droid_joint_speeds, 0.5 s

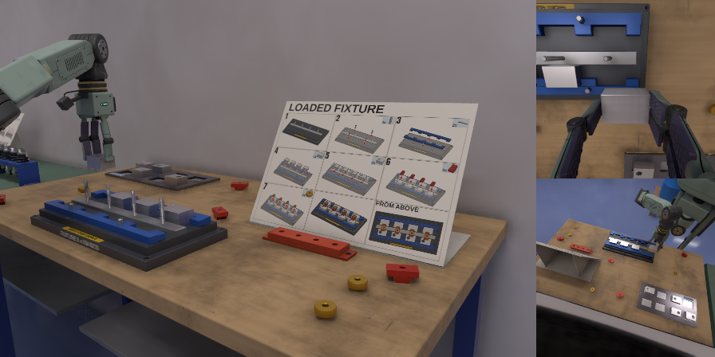R joints 75 106 -57 124 -57 105 -145, 545 -41 1006, 1 1 -100, -42 91 0, 60. Torso joints 597. Base. Camera 448 -1133 1164, 44 87 -22, 89 -46 -2

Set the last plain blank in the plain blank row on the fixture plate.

[0.21, -0.15, -0.12, 0.16, -0.16, -0.05, -0.14, 0.58, 0.001, 0.000, 0.000, 0.000]
